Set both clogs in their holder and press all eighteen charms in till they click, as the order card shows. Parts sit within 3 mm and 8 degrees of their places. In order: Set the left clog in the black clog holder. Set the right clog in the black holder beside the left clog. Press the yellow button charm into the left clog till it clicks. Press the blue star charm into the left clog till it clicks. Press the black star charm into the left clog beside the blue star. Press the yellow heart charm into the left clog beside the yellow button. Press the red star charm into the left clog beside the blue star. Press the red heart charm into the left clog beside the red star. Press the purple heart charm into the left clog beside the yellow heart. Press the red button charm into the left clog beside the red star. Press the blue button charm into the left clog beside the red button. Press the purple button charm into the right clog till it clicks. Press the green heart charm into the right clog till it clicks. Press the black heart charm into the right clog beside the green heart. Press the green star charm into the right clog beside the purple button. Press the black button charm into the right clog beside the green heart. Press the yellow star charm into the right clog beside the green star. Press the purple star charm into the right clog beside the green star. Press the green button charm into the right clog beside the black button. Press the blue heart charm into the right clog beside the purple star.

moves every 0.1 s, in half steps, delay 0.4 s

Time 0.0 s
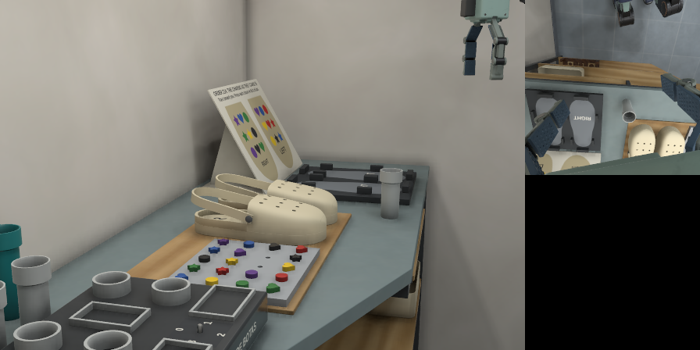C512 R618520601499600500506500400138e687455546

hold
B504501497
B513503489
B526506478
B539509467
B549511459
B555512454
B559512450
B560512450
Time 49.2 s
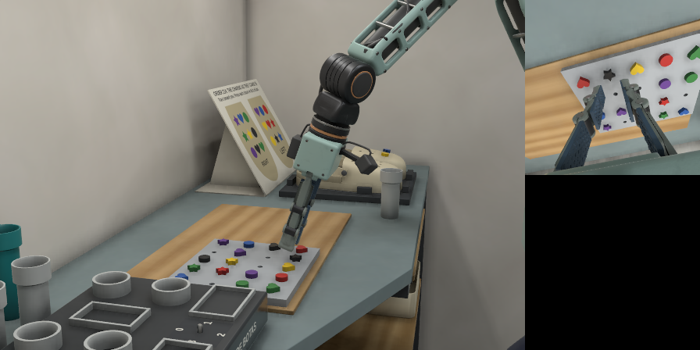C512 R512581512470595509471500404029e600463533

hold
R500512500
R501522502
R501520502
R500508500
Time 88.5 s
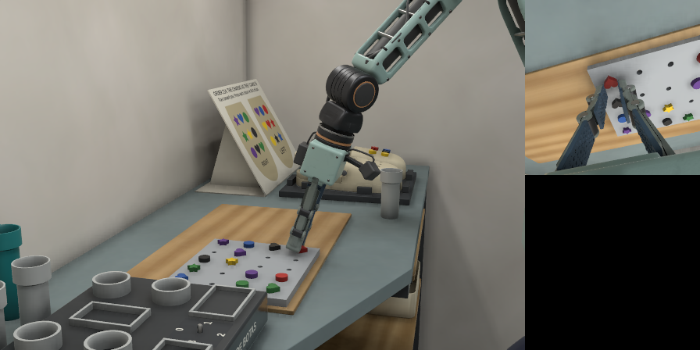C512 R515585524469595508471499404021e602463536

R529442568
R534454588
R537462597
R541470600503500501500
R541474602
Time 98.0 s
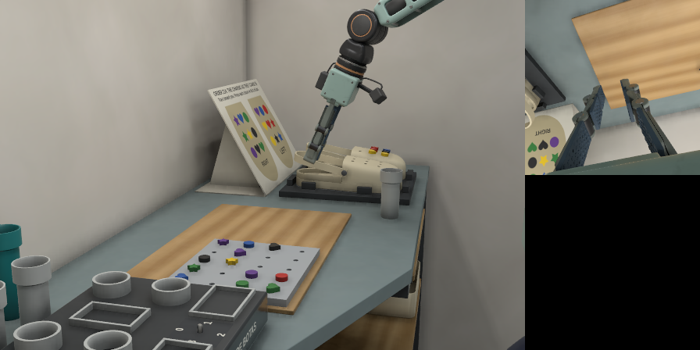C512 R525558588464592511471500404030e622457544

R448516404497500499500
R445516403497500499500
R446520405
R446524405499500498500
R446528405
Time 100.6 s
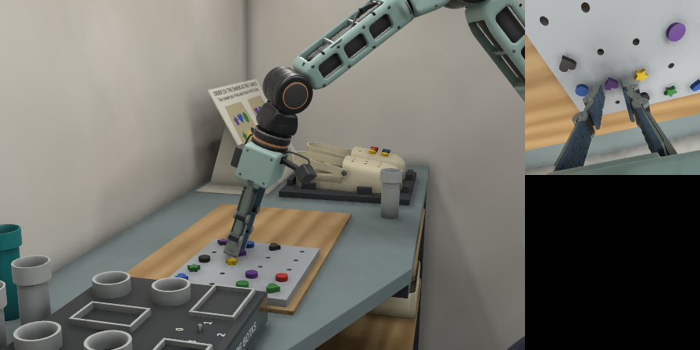C512 R488585519469595508471499404030e584474529

R500490500
R500474500
R505454509
R514440527
R527438550
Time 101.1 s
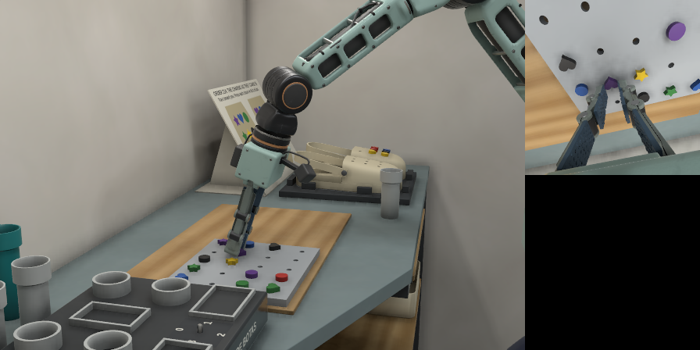C512 R488585519469595508471499404021e584474529

R537448574500500500500
R545458588
R547466594500500500500
R549472593501500502500
R549476593
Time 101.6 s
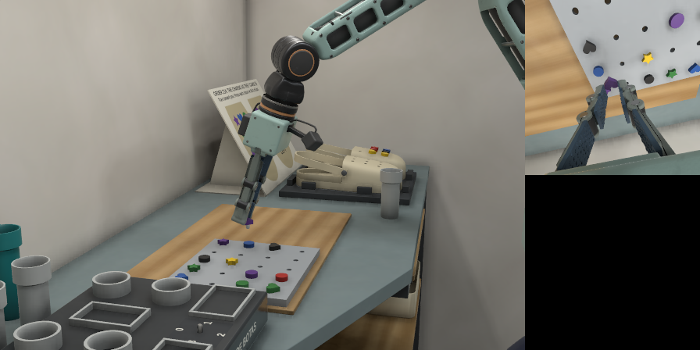C512 R492571527469595508471499404021e591469533

R549478595503500501500
R548480595
R548482597503500501500
R548484595501502504500
R549486595
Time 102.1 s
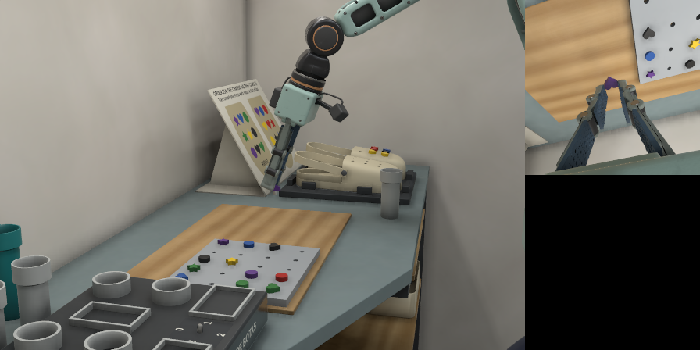C512 R505563553467594509471499404021e607461540

R551488599503500501500
R548490595503500503500
R548490597501500504500
R548490597501500504500
R548492595501500504500
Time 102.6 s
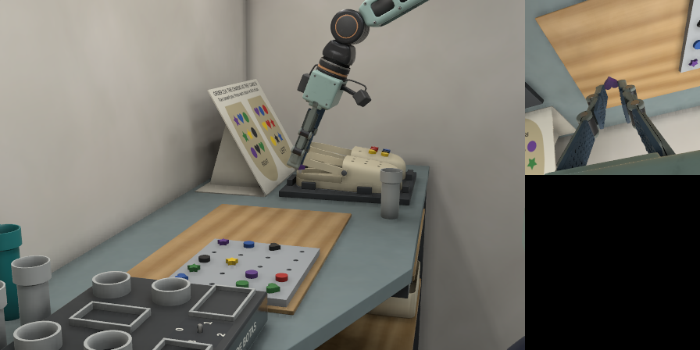C512 R518558580464593510471499404021e618458543

R548494595503500503500
R549494599503500503500
R548496595501500504500
R548496595
R548498597501500504500
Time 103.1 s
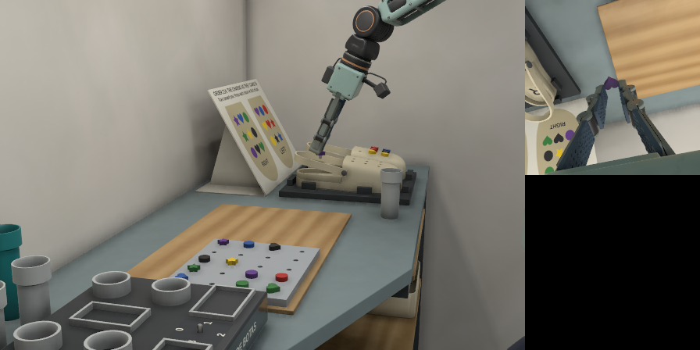C512 R532555607461591511472500404021e623457548

R548498597e506514551
R548500597503502503500
R548502597
R546502596501500504500
R546504598
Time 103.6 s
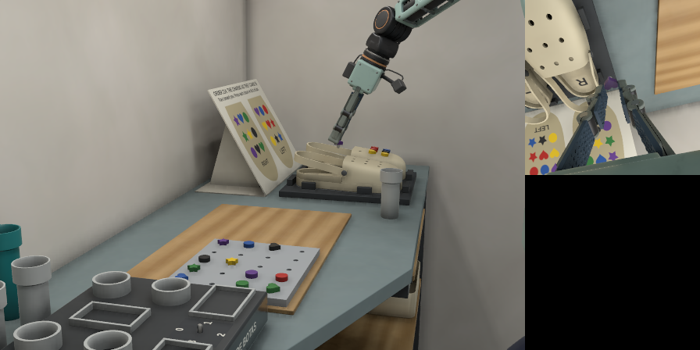C512 R545554634458590512472500404021e623460557

R546510596
R542512591
R535518579
R526526561
R514530538
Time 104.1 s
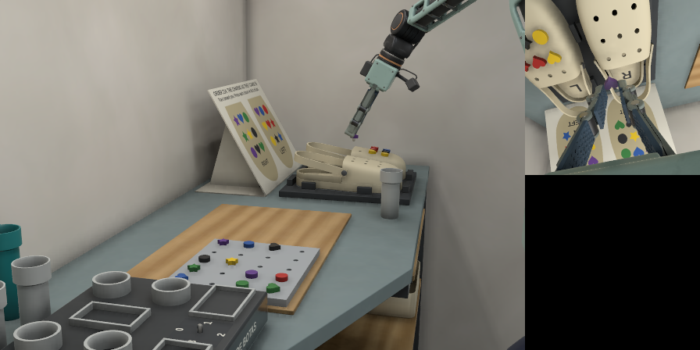C512 R558555661456589513472500404021e624466574

R502526516
R497518503
hold
R500502500
hold
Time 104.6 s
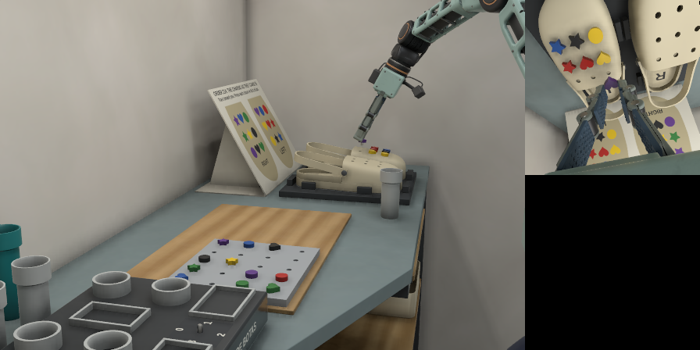C512 R565561677456589513472500404021e625475588

hold
R498504501
R497508499
R497510499
R498510501
R498512501
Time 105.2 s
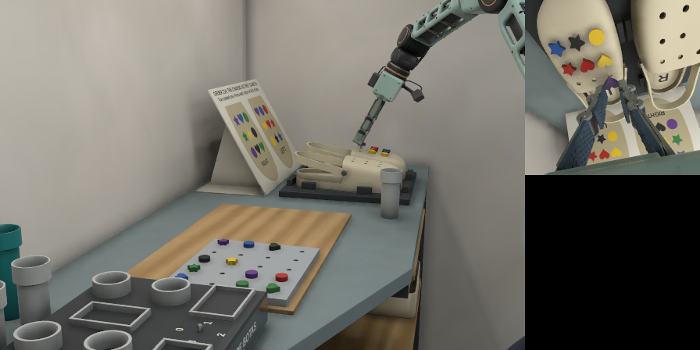C512 R565563678456589513472500404021e624476589

R498512501
R498508501
hold
hold
R498516501
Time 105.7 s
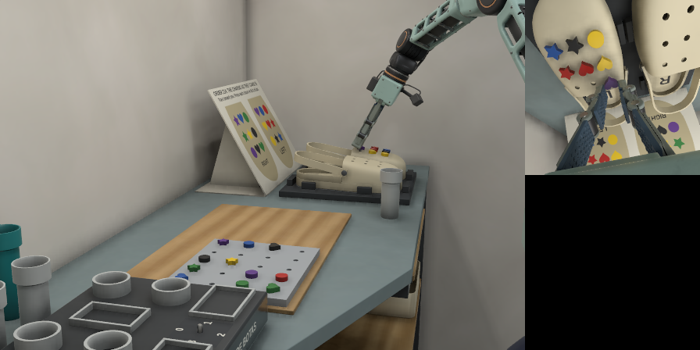C512 R564566678456589513472500404021e624477589

R496530499
R496532499
hold
hold
R500514500
R501502502497498499500
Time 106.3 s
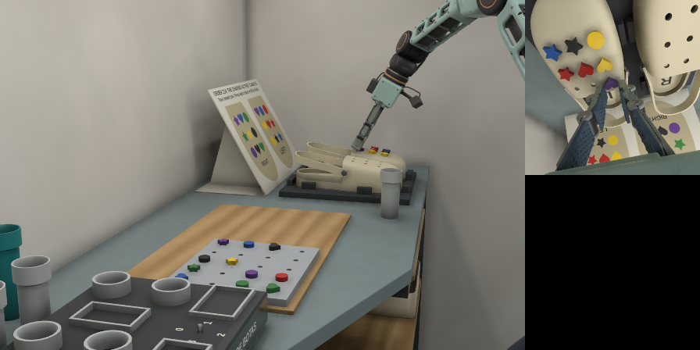C512 R564567678455588514471501404021e624477590

R501500502
R501498502500500500510
R500498500500500500506
hold
hold
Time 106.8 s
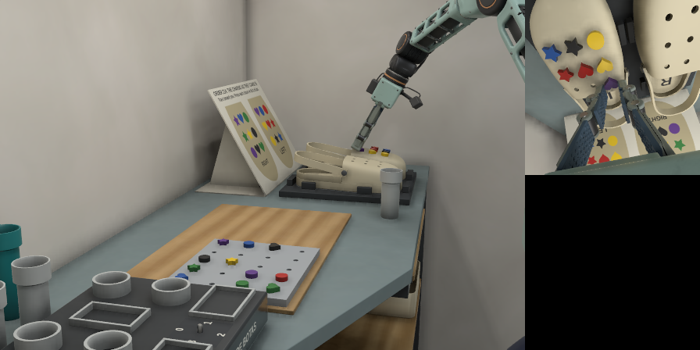C512 R564567678455588513472500404021e624477590

R502498499
R504482499
R503468490500500500503
R494464460
R482470428
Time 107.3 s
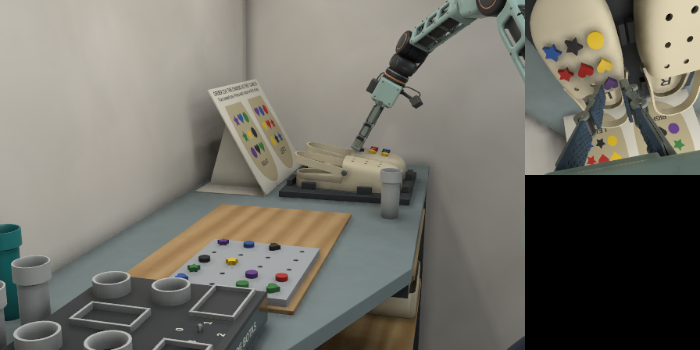C512 R564567678455588513472500404027e624477590

R472476406
R469484396
R467490393499500498500
R467492393
R468494395497500497500
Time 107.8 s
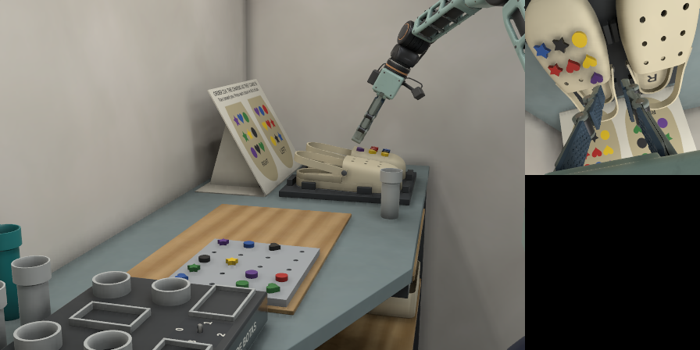C512 R563560669455588513472500404030e625471582

R467496393
R467498393499500496500
R467498393499500496500
R467500393496500495500
R465500393
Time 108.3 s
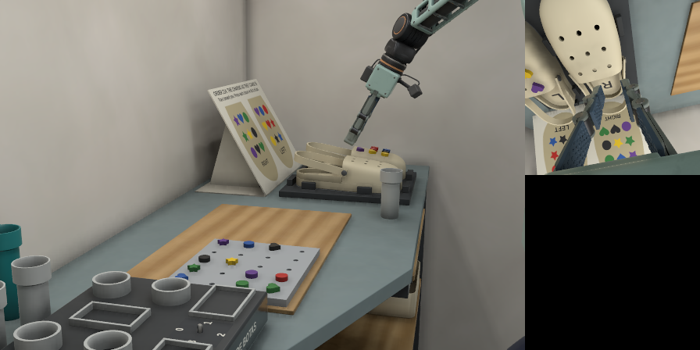C512 R554557640456589513472501404030e626460561

R466502395497498497500
R466502395499498496500
R466504395499500496500
R465504393499500496500
R465504393497500497500
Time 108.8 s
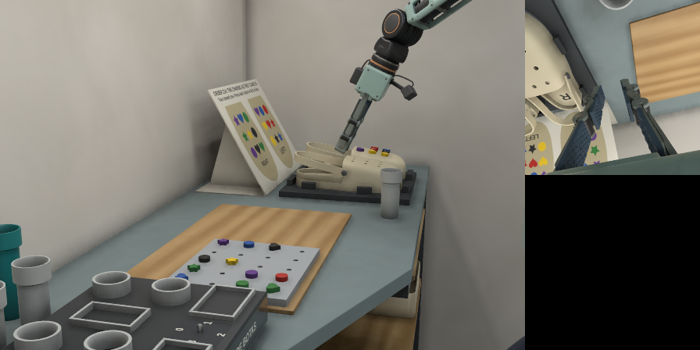C512 R545556611459590512471500404030e630456545

R466506395497500497500
R466508395497500497500
R465508393499500496500
R465508393499500496500
R466510395497500497500
